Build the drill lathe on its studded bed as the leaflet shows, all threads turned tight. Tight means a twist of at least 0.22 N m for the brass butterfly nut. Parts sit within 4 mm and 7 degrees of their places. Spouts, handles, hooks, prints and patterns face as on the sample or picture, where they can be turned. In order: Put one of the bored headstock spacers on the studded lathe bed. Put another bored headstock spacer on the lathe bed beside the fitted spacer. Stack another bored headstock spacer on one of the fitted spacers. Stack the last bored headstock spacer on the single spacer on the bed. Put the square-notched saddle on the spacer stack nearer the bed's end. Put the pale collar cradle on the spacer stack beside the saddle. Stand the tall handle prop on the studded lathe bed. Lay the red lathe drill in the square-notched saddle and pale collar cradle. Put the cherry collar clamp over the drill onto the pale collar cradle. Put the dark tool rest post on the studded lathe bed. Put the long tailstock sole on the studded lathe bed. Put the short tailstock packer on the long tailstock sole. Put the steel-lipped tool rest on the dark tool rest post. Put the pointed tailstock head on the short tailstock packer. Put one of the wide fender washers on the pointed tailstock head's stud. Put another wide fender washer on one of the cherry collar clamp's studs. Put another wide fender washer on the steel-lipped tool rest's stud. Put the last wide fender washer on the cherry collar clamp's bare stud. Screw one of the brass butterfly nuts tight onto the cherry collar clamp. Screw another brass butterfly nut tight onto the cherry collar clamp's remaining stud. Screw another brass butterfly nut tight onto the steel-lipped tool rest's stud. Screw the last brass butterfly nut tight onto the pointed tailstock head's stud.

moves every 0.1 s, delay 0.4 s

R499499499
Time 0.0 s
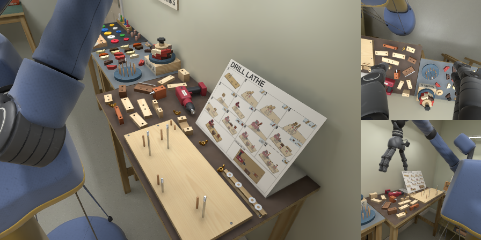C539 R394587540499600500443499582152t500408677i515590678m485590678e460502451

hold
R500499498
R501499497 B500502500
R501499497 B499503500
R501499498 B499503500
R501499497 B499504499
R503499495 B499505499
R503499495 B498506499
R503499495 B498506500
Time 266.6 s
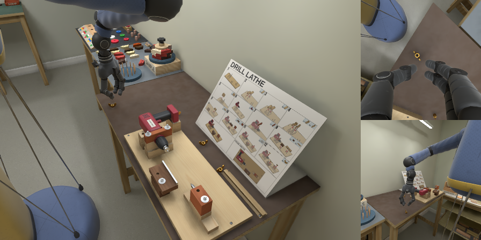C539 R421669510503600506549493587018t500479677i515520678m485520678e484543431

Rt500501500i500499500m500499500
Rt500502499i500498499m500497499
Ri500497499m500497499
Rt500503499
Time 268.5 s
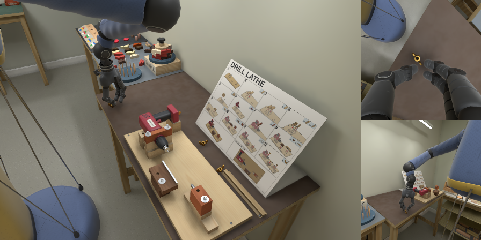C539 R422678510504600507550492586013t500482677i515517678m485517678e483548430

hold
hold
Rt500503501i500495500m500495500
hold
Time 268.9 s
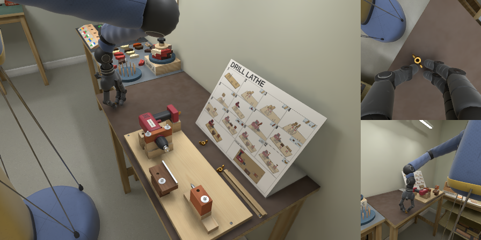C539 R421681510504600507550492586012t500483676i515517678m485517678e483550430

Rt500504501m500495500
Rt500505500i500495500m500495500
Rt500505500i500495500m500495500
Rt500505500i500495500m500495500
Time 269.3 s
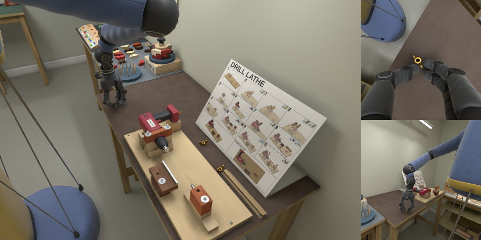C539 R421681510504600506550493586008t500484677i515514678m485514678e483550430

Rt500502500i500499500m500499500
Rt500503499i500498499m500497499
Rt500505498i500495498m500496498
Rt500507497i500494497m500494497
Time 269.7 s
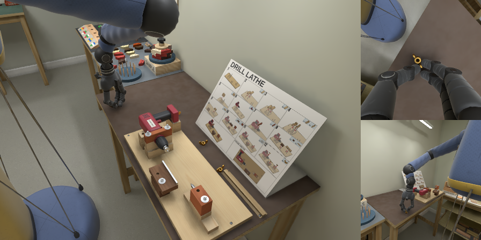C539 R421681510504600506550493586000t500489676i515509678m485508678e483550430

hold
R499498501
R499494501i500495498m500497499
R499485500e504488497
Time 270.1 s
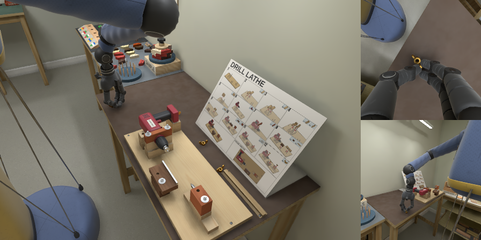C539 R421681510504600506550492586000t500491675i515508677m485505677e483550430

R500473498e505481496
R504465492e507475488
R510463482500499500500e509471474
R517465472
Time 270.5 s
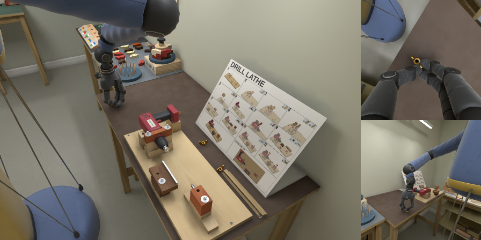C539 R422677510504600507550492586000t500491675i515508677m485505677e483548430

R522466464499498501500
R525467461499497501500
R526468460500497500500e502470438
R525469460500497500500
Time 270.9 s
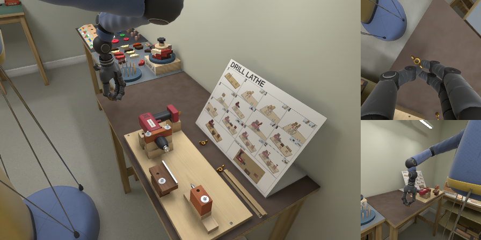C539 R426664503505600507549491587000t500491675i515508677m485505677e487537421

R525468460499498500500
R525468460499498500500
R526469460499497500500e487476436
R527471459499497500500e484477435
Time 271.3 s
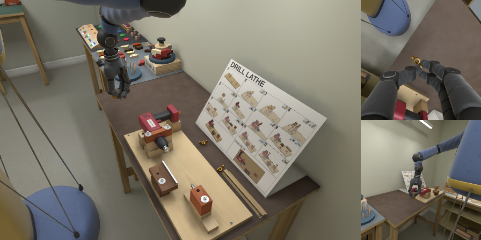C539 R439650484503600508545492589000t500491675i515508677m485505677e488525396

R527473458499497500500e480482435
R528479456e476488435
R529486455499498500500e473493437
R530491454500497500500e469497438
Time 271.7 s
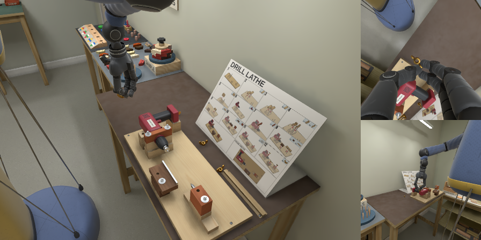C539 R449639469503600508542492590000t500491675i515508677m485505677e483515369

R529496453500497500500e468500443
R529499453499497500500e468503448
R530499455499497499500e468501454
R526505459500497499500
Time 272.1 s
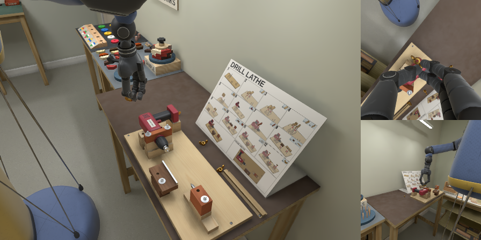C539 R463632447502600508538492592000t500491675i515508677m485505677e472511343

R522511466500498500500
R515515476
R509517486499499499500
R504514494
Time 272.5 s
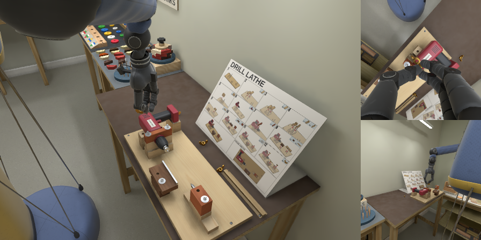C539 R475634428502600508534492594000t500491675i515508677m485505677e459512323

R500510498
R498507500
R498504500
hold
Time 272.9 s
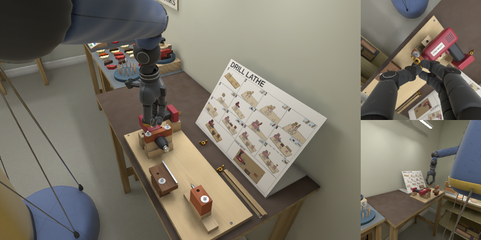C539 R479641423502600507533493594000t500491675i515508677m485505677e456514319

hold
hold
hold
hold
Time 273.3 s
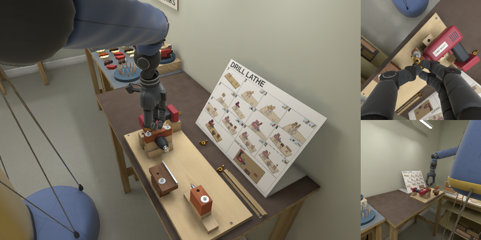C539 R479643422502600507533492594000t500491675i515508677m485505677e456515320

hold
R497499501501500501500
R495501502
R494502502501500501500
R493502502501500501500
R495503501501500501500
R497504501
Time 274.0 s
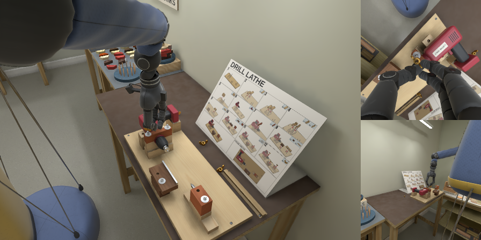C539 R479643423501600508533492594000t500491675i515508677m485505677e456515319

R499505501
R499505501
R498504500i500494498
R498502500
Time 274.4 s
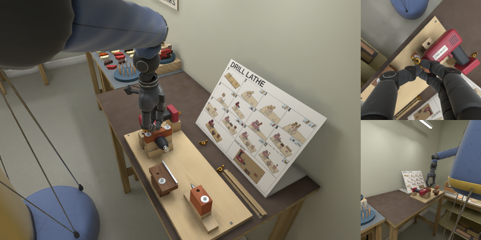C539 R477645423500600509533491594000t500491675i515508677m485505677e456516319

R498500501
R498500501
hold
hold
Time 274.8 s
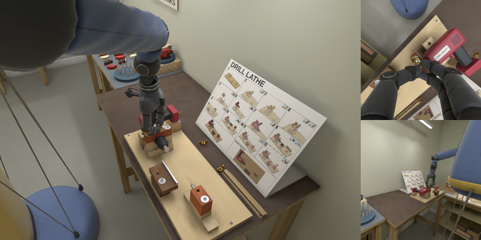C539 R477647423500600509533491594000t500492675i515507677m485504677e456517320

Rt500503499i500496499m500498500
R499499501t500501500i500499500m500499500
R499498501t500499500i500501500m500501500
R498497501499500499500
R498496500t500499500i500502500m500502500
R496496499499500498500t500501500i500500499m500500499
R493495497t500496500i500504500m500505500
R490496497t500495500i500505500m500506500
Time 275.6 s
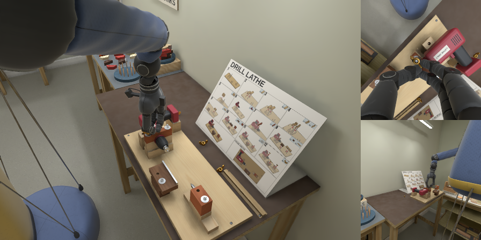C539 R477647423501600508533492594000t500490676i515509678m485505677e456517320

R486497499t500483500i500515500m500515501
R483498503t500477500i500516500m500517501e500498500
R482499510t500477500i500512500m500515501
R484499518t500492501m500510501
